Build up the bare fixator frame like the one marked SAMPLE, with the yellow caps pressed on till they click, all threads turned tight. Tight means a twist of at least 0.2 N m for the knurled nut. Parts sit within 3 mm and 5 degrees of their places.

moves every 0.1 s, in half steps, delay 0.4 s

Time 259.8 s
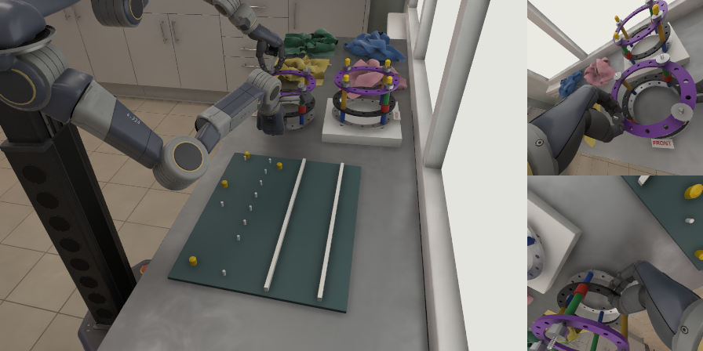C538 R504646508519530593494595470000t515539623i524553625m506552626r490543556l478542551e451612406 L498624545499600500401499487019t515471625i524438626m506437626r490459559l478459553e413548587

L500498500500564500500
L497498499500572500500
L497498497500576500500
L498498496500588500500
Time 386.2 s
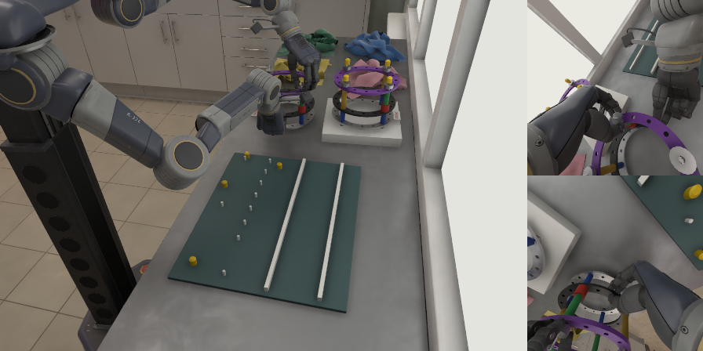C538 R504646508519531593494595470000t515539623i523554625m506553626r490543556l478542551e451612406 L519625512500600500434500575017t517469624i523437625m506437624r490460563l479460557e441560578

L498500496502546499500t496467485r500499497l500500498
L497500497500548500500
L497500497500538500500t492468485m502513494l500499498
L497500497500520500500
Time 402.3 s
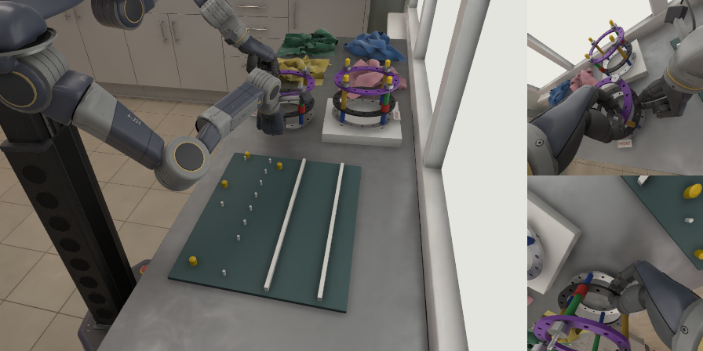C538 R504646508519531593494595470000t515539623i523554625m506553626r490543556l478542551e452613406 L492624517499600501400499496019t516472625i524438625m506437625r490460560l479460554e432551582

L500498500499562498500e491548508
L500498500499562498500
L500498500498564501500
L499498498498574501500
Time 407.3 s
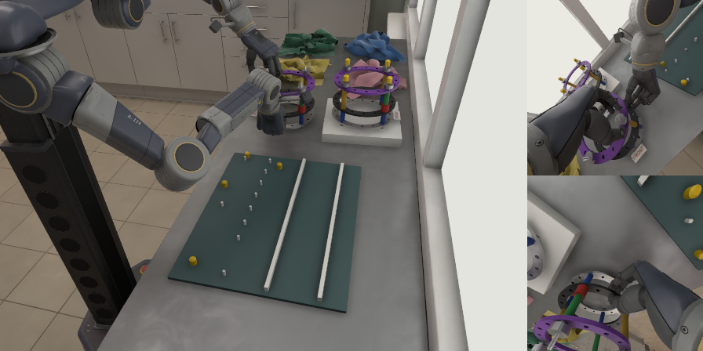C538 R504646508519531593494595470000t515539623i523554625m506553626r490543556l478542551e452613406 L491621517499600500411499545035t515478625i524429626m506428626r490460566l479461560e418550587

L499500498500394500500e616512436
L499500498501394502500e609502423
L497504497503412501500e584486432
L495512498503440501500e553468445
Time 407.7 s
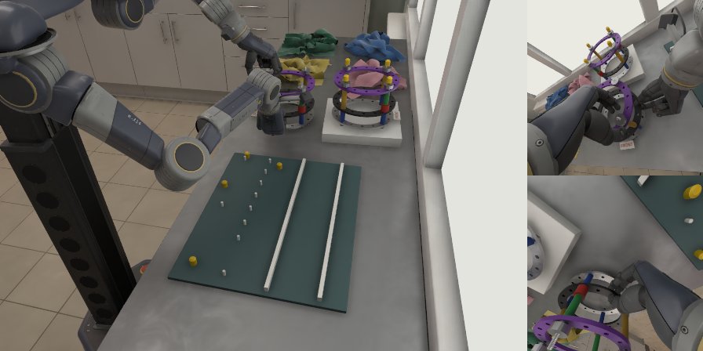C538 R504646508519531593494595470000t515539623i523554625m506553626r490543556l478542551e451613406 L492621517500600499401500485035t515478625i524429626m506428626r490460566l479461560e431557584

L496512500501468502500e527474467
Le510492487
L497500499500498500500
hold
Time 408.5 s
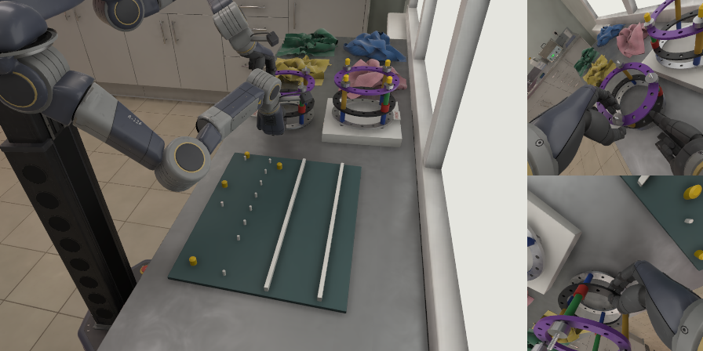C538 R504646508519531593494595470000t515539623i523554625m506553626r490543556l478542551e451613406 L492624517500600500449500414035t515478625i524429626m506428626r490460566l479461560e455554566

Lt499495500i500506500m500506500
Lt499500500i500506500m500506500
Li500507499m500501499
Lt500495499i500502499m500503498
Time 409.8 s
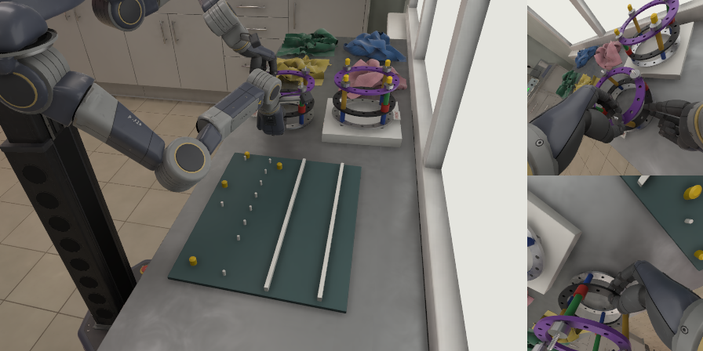C538 R504646508519531593494595470000t515539623i523554625m506553626r490543556l478542551e451613406 L492624517499600500416499446019t517472625i524438626m506437626r490460563l479461557e445553575

L500498500499564498500e461514515
L500498500500562500500r500499499
L500498500498562501500
L500498500497562499500e495566509
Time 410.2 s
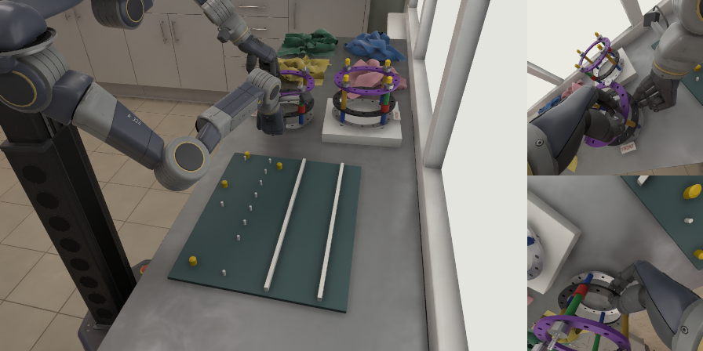C538 R504646508519531593494595470000t514539623i523554625m506553626r490543556l478542551e451613406 L491624517499600501401499516019t516471625i524438626m506437626r490459560l478459555e424550585

L500498500499562498500
L500498500500570500500
L500498500501584502500
L499498498501596502500e565544479
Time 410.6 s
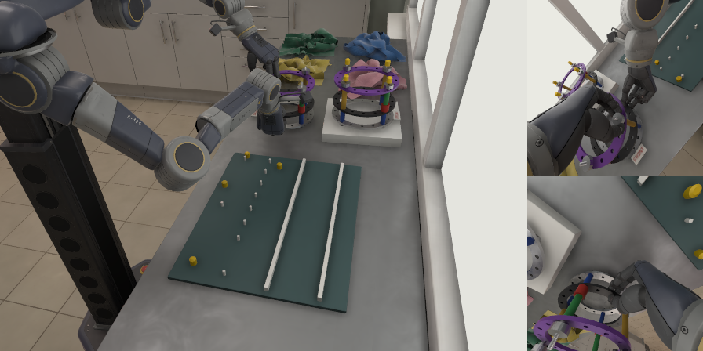C538 R504646508519531593494595470000t514539623i523554625m506553626r490543556l478542551e452613406 L491624517499600501420499560019t516472625i524438626m506437626r490458559l478459554e418554587

L499498498500602500500t497493498l501500499
L499498498500606500500e594516456
L499498498501608502500e597498448
L498498496501606502500
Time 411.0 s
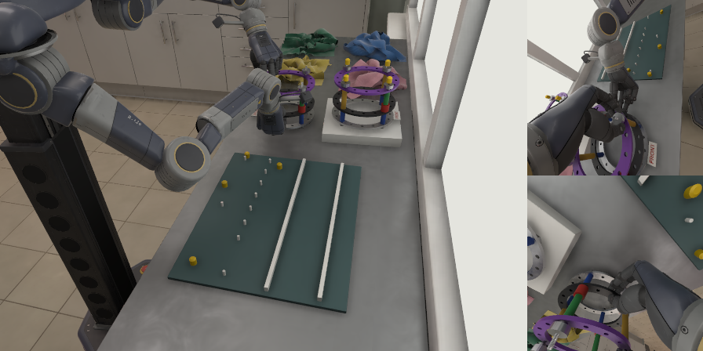C538 R504646508519531593494595470000t515539623i523554625m506553626r490543556l478542551e452613406 L492624517500600501463500593019t516471625i524438626m506437626r490458559l478459554e422569587

L498498496501606502500e586486437
L498498496501608502500e580464433
L498498496503608501500e575430427
L498498496503586501500e554428438
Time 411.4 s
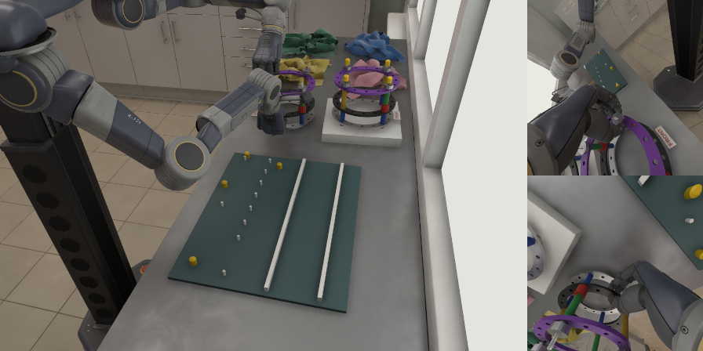C538 R504646508519531593494595470000t515539623i523554625m506553626r490543556l478542551e451612406 L492624518501600500540500592019t516471624i524438626m506437626r490458559l479459553e440573579

L498496496503544501500
hold
hold
hold
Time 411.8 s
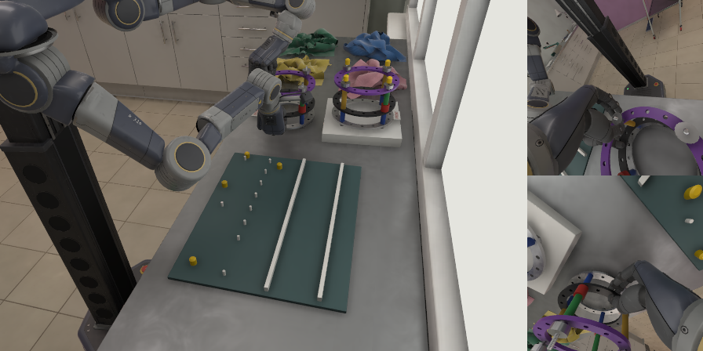C538 R504646508519531593494595470000t515539623i523554625m506553626r490543556l478542551e451612406 L492624518500600499594500535019t516471624i524438626m506437626r490458559l479459553e456564566

Le502516499
L498498496500500500500e501536502
Le501544502
Re502502504 Le500544500
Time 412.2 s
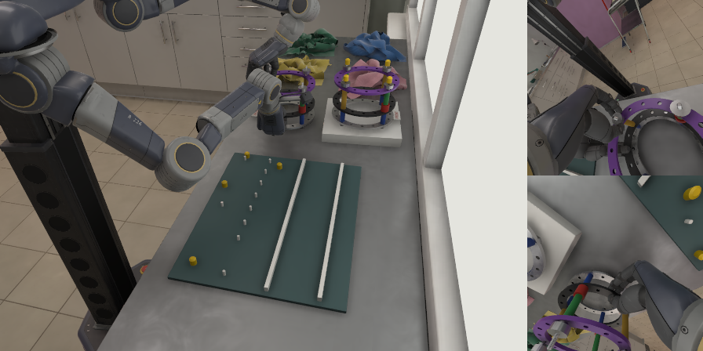C538 R504646507519531593494595470000t515539623i523554625m506553626r490543556l478542551e451613406 L492624517500600500599500516019t515471624i524438626m506436626r490458559l479459553e459560562

Lt499497499i500503499m500503499
L497498497502498499500t500499500i500501500m500501500
L497496497502494499500t500501500i500499500m500499500
L498492496500492500500t500503500i500497500m500497500
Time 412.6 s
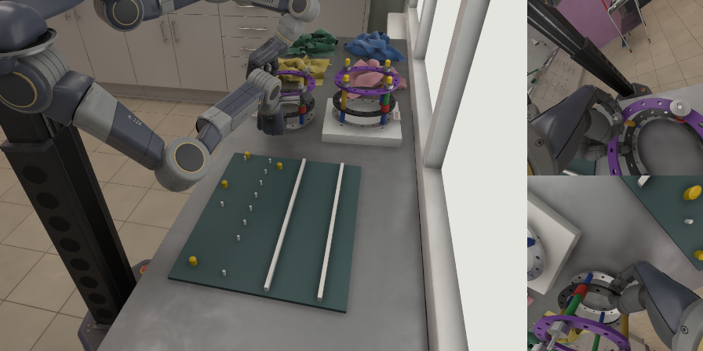C538 R504646507519531593494595470000t515539623i523554625m506553626r490543556l478542551e451613406 L492624517500600499599500516019t515471624i524438626m506436626r490458559l479459553e459566563

L498488496500484500500t500504500i500496500m500496500
L497484499500472500500t500507500i500491500m500493500r500501502l500501501
L496486500500452500500t500504500i499492499m500494499r500500503l500500503e478500525
L496494500500422500500i499495499r499499504l500501503e461506541
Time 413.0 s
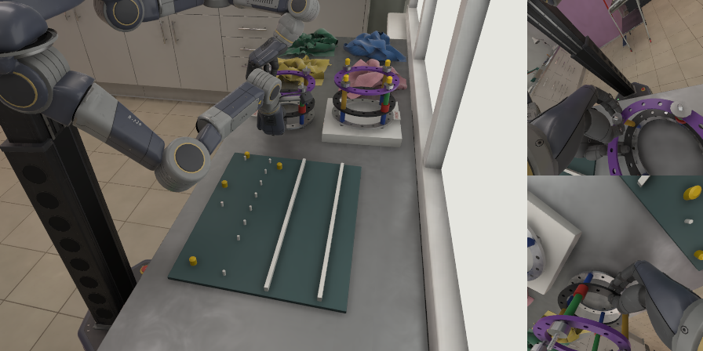C538 R504646507519531593494595470000t515539623i523554625m506553626r490543556l478542551e451613406 L492624517500600500598500518021t515472625i524437626m506435626r490458559l479459553e459569563

L496498500500402500500m500499499r499500503l500500503e442514553
L496498500500394500500e425512560
L497498499500392500500i500501500r500500502l500500502
L497498497500392500500r500500502e412502553
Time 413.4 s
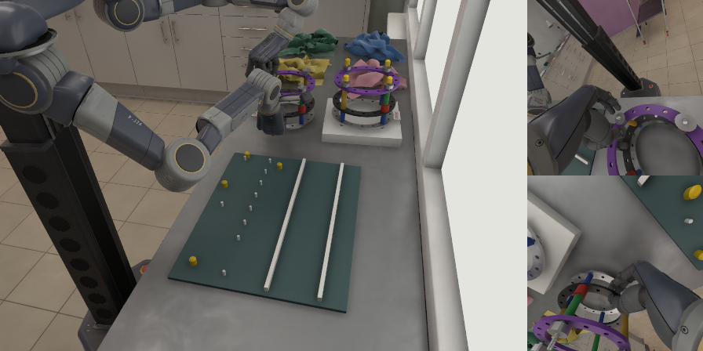C538 R504646508519531593494595470000t515539623i523554625m506553626r490543556l478542551e451613406 L492621517500600500592500539034t515478624i524429626m506429626r490459560l479460554e456569567

L497498497499394498500
L497500499499394498500r500501501l500500501e413476537
L497498499499400498500
L497498497498412501500r500501501l500501501
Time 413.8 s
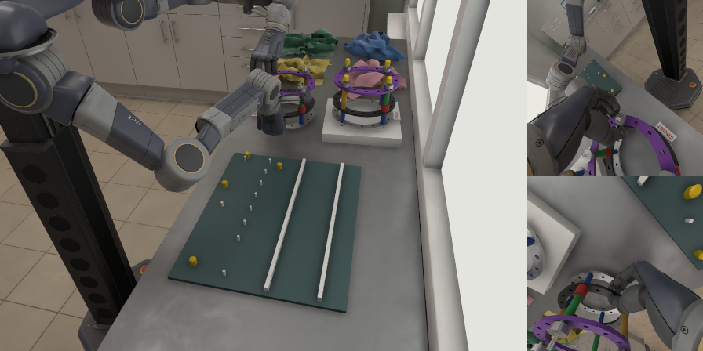C538 R504646508519531593494595470000t515539623i523554625m506553626r490543556l478542551e451613406 L492621518500600501537499593036t515478624i523428625m506428625r490458563l478460557e440571579

L497500497500422500500e469430504
L498500496500428500500l501501501
L497498497500434500500e502434488
L496500495500438500500e510478493
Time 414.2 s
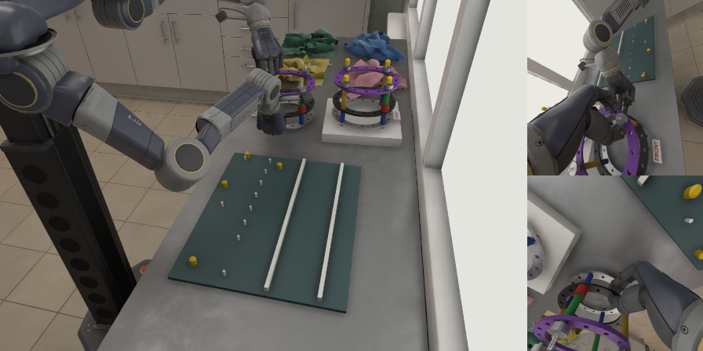C538 R504646508519531593494595470000t515539623i523554625m506553626r490543556l478542551e451613406 L492621518500600501460499592035t515478624i523428625m506428625r490459565l478460559e422566588

L497500497499438498500e512530503
L499498498499430498500e530550500
L500498500500420500500
L501498497500412500500
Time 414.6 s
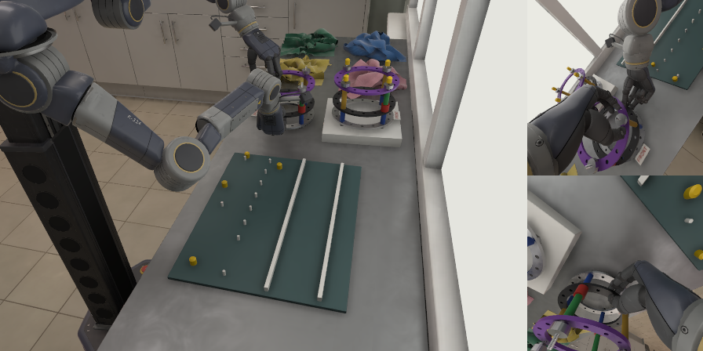C538 R504646508519531593494595470000t515539623i523554625m506553626r490543556l478542551e451613406 L492622518499600501418499557035t515478624i523428625m506428625r490460566l479461560e418551587

L501498497500402500500e605506456
L499498498502394499500
L499498498503392501500e615514427
L497502497501404502500e592494426
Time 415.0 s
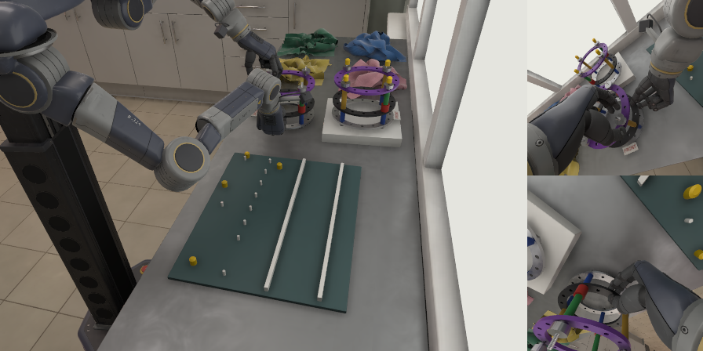C538 R504646508519531593494595470000t515539623i523554625m506553626r490543556l478542551e451613406 L491622517499600500400499508035t515478624i523428625m506428625r490460566l479461560e424557586

L497510497503432501500e562470441
L497512499503460501500e536470461
L496508500e515486483
Le504496494
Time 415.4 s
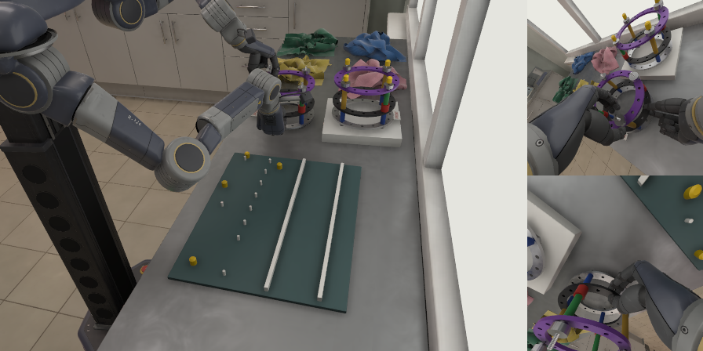C538 R504646508519531593494595470000t515539623i523554625m506553626r490543556l478542551e451613406 L492622517500600499423500436035t515478624i523428625m506428625r490460566l479461560e447560574

L497498499500500500500
hold
Lt500495500i500504500m500505500
hold
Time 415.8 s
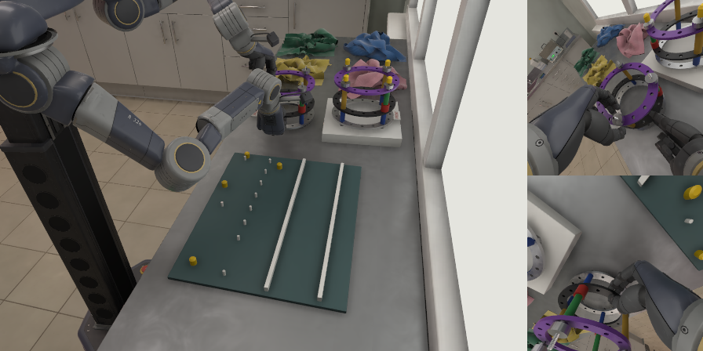C538 R504646508519531593494595470000t515539623i523554625m506553626r490543556l478542551e451613406 L492624517500600500449500414035t515478624i523428625m506428625r490460566l479461560e455555566

Lt500495500i500504500m500505500
Lt500496500i500504500m500505500
Lt500496500i500504500m500505500
Lt500501500i500504500m500505500
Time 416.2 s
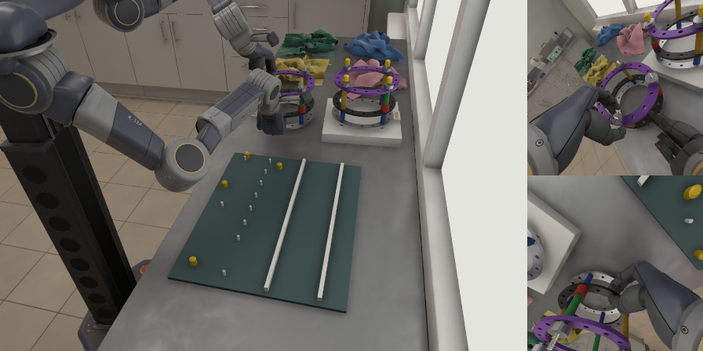C538 R504646508519531593494595470000t515539623i523554625m506553626r490543556l478542551e451613406 L492624517500600500449500414033t515477624i523429625m506429625r490460566l479461560e455555566

Li500504500m500505500
Li500504501m500500499
Li500504500m500499499
Lt500498500i500501500m500501500
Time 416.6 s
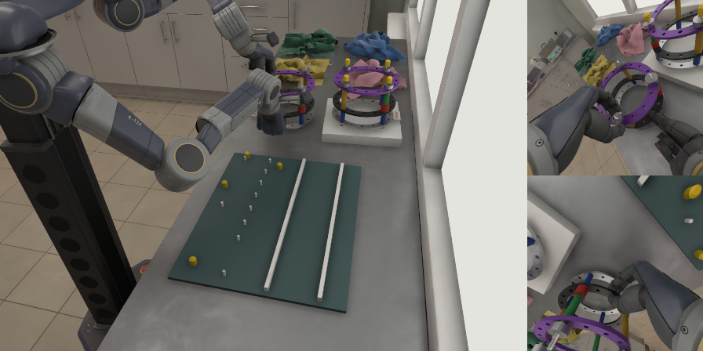C538 R504646508519531593494595470000t515539623i523554625m506553626r490543556l478542551e451613406 L492624517500600500449500414023t515473625i523435625m506436625r490460566l479461560e455555566

Lt500493499i500502499m500504500r500500499l500500499
Lt500494499r500500497l500500498
L497500497500520500500t500494499i500503499m500504499l501500497
L497500497500562500500r500500497e457480538
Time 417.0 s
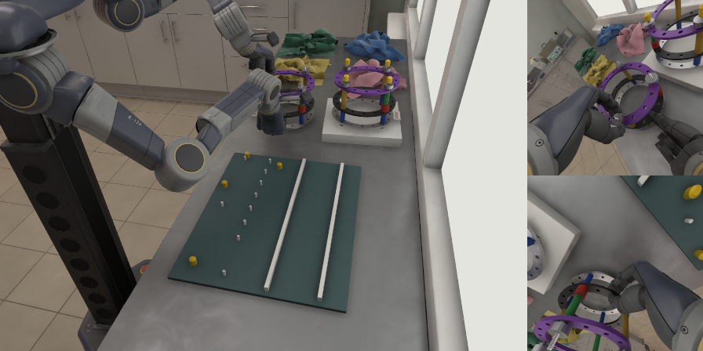C538 R504646508519531593494595470000t514539623i523554625m506553626r490543556l478542551e451613406 L492624517500600500449500414022t515474625i524439626m506436625r490460566l479461560e455555566

L497500497500594500500r500499497l501499498e424494567
L496498500500604500500e399514580
L496498500499602498500i499503499r500499498l500499498
L497500499499598498500t499493498m500504498e397494550
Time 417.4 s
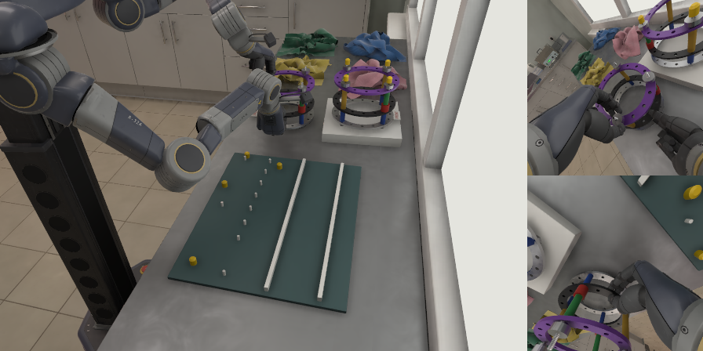C538 R504646508519531593494595470000t514539623i523554625m506553626r490543556l478542551e451613406 L492624517500600500439500421019t515473625i524439625m506438626r490460563l479461557e454554567

L497500497500592500500i499504499m500505498r500499498l500499498
L497500499500578500500
L497498499497564499500
L497498499497558499500r500500499l500500499
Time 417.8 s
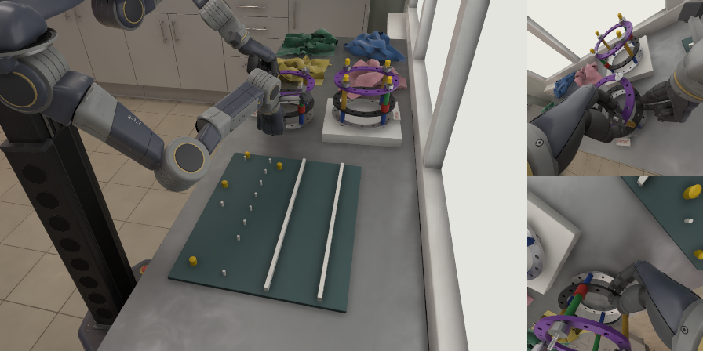C538 R504646508519531593494595470000t514539623i523554625m506553626r490543556l478542551e451613406 L492624517499600500401499486019t516472625i524439625m506438626r490459561l479460555e435554581

L498500501500558500500
L500498500500558500500
L500498500500560500500e500574511
L500498500498564501500e507608510
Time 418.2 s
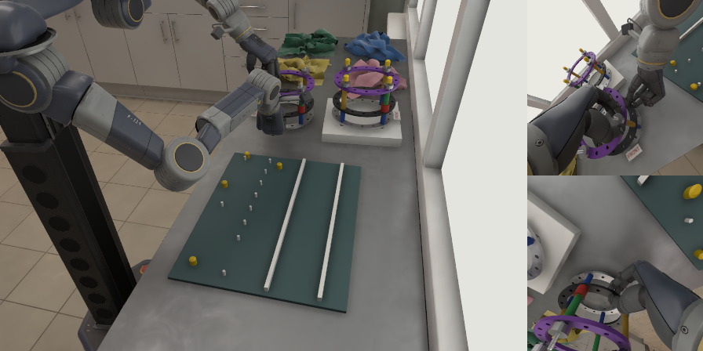C538 R504646508519531593494595470000t514539623i523554625m506553626r490543556l478542551e451613406 L491624517500600500409500541019t516472624i524439626m507438625r490458559l479459553e420550586

L500498500498578501500e528612495
L498500501500592500500t497493499
L497500499500602500500e576540470
L498500496501606502500
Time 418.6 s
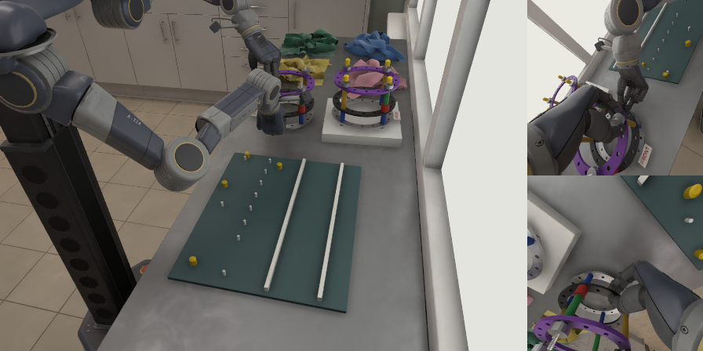C538 R504646508519531593494595470000t514539623i523554625m506553626r490543556l478542551e451613406 L492624517500600501436500577019t517472624i524439626m507438625r490458559l478459553e418557588

L499498498501606502500e599504452
L499498498501606502500e597482446
L499498498500606500500e591470442
L499498498502606499500
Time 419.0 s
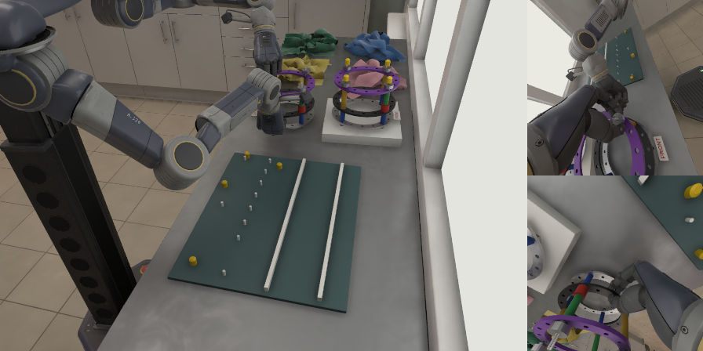C538 R504646508519531593494595470000t514539623i523554625m506553626r490543556l478542551e451612406 L492624517501600500501500600019t516472625i524439626m507438625r490458559l478459553e428574585

L498498496503606501500e578452432
L498498496503602501500e569414427
L498498496501566502500e540436451
L498498496501524502500
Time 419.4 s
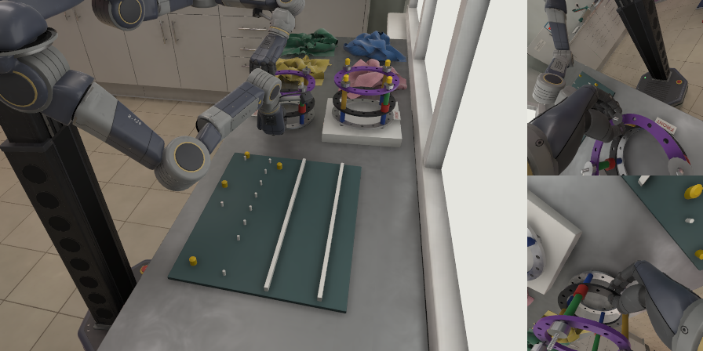C538 R504646508519531593494595470000t515539623i523554625m506552626r490543556l478542551e451613406 L492624517501600499572500569019t516472625i524438626m507438626r490458559l478459553e447572574

hold
L498498501
L497498499502500499500
Le504520498
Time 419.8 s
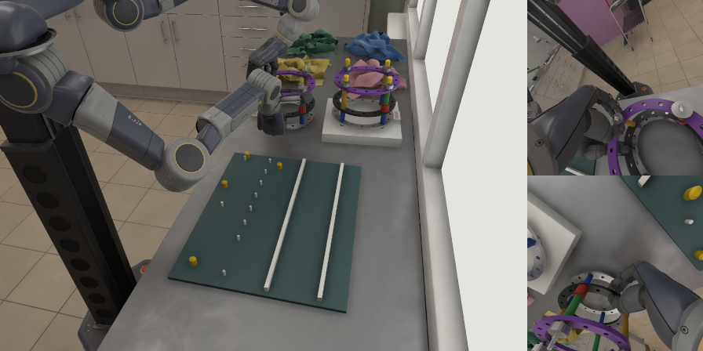C538 R504646507519531593494595470000t515539623i523554625m506553626r490543556l478542551e451613406 L492624517500600499599500517019t516472625i524439626m507438626r490458559l478459553e459559562

Le503540501
Le503548501
Re501500502 Le502548499
Lt499497499i500502499m500503499
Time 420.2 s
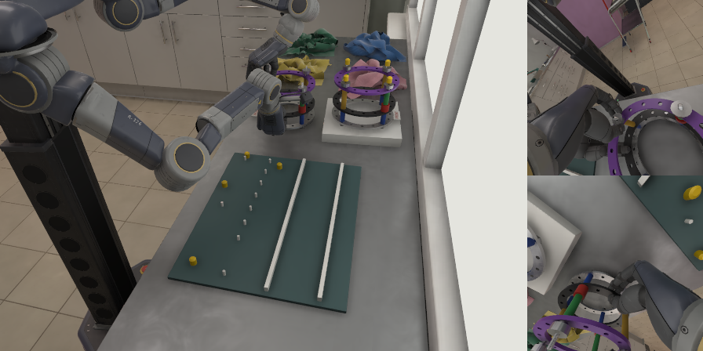C538 R504646507519531593494595470000t515539623i523554625m506553626r490543556l478542551e451613406 L492624517500600500599500516019t515472625i524439626m507438626r490458559l478459553e459559562

L499498498500498500500t500499500i500501500m500501500
L499496498500496500500t500501500i500499500m500499500
L498494496500492500500t500503500i500497500m500498500
L497490497500484500500t500504500i499496500m500497500
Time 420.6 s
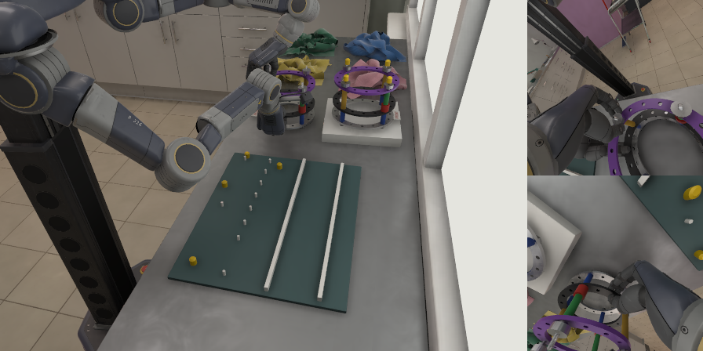C538 R504646508519531593494595470000t515539623i523554625m506553626r490543556l478542551e451613406 L492624517500600500599500516019t515472625i524439626m507438626r490458559l478459553e459568563

L497484497500474500500t500507499i500492499m500493499r500500502l500501501e491496510
L497486499500452500500t500505499i499492499m500493499r500502503l500501504e478496525
L496492500500422500500t500503500i500495500r500502504e461508541
L496498500500400500500r500502503e437516557
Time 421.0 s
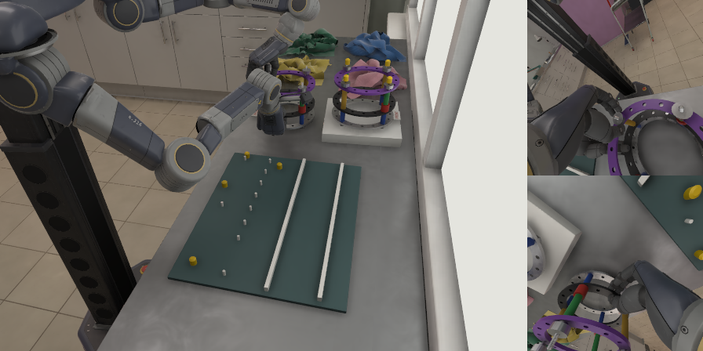C538 R504646508519531593494595470000t515539623i523554625m506553626r490543556l478542551e451613406 L492623517500600500598500521023t515474625i525435626m507435626r490458559l478459553e459569563

L497498499500394500500t500499500r500500502l500500502
L496500500500394500500t500499500r500500502e418514557
L497498497500394500500r500500502l501500502e412500553
L497498497500392500500r500500502
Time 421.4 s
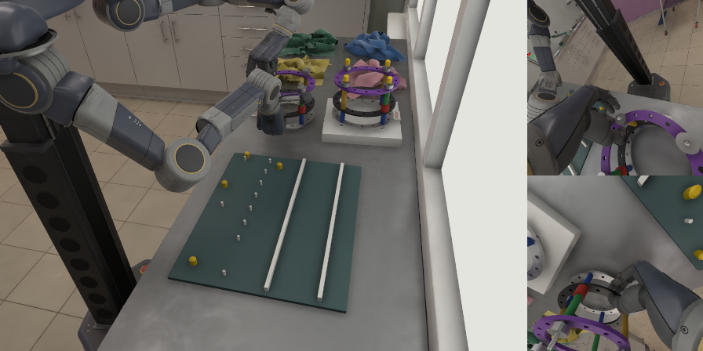C538 R504646508519531593494595470000t515539623i523554625m506553626r490543556l478542551e451613406 L492621517500600500578500563036t515479624i524428625m507428625r490460562l478460556e453569569

L497498497499392498500e413480537
L497500497499400498500l500501501
L497500497499414498500e448448516
L497500499500422500500
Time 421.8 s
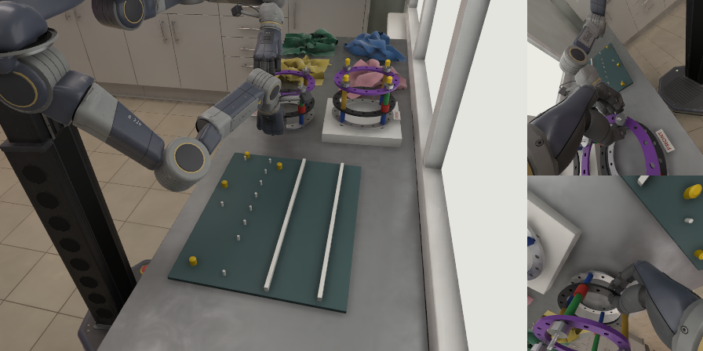C538 R504646508519531593494595470000t515539623i523554625m506553626r490543556l478542551e451613406 L492622517500600501508499600036t515478624i524428626m507428625r490460565l478460558e435571582

L497500499500428500500e487420495
L497498497500434500500e502432488
L496498495498436501500e508482494
L496500495498434501500e515538505
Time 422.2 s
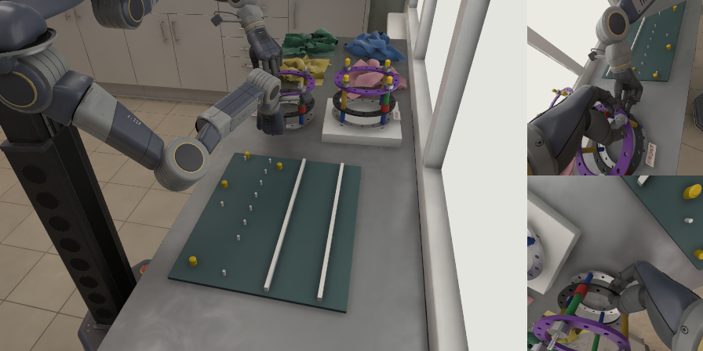C538 R504646508519531593494595470000t515539623i523554625m506553626r490543556l478542551e451613406 L492622517500600501440500580036t515478624i524428626m507428625r490460566l478461560e419563588

L499498498500428500500e536548498
L502498499501420497500
L501498497501410497500
L499498498500400500500e608510452
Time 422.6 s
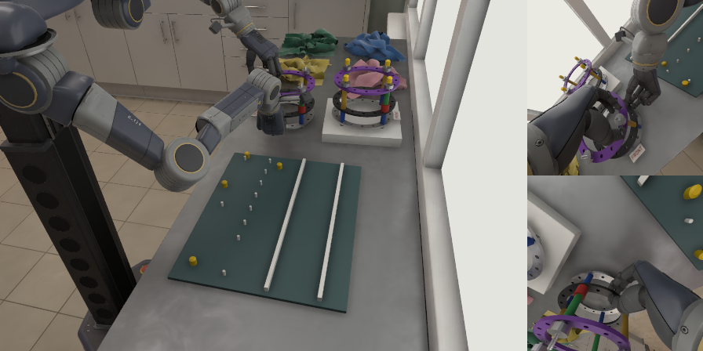C538 R504646508519531593494595470000t515539623i523554625m506553626r490543556l478542551e451613406 L491622517499600500409499541036t515478624i524428626m507428625r490460566l478461560e418551587

L499498498500394500500
L499498498503392501500e615498423
L497504497503408501500e592472424
L497512497503436501500e557456441
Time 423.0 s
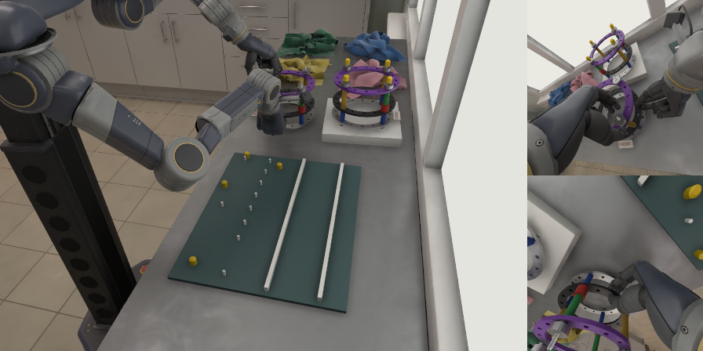C538 R504646508519531593494595470000t515539623i523554625m506553626r490543556l478542551e451613406 L492622517500600499402500480036t515478624i524428626m507428625r490460566l478461560e429559584

L496512500501462502500e531466461
L496506500501484502500
hold
hold
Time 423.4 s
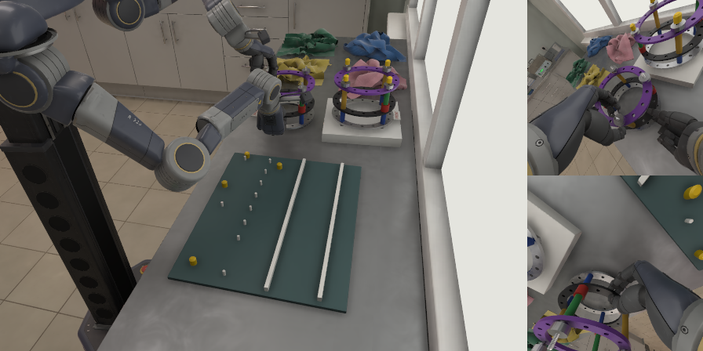C538 R504646508519531593494595470000t514539623i523554625m506553626r490543556l478542551e451613406 L492623517501600500440500420036t515478624i524428626m507428625r490460566l478461560e452558570

hold
Lt500495500i500506500m500505500
hold
Lt500495500i500507500m500505500
Lt500496500i500507500m500505500
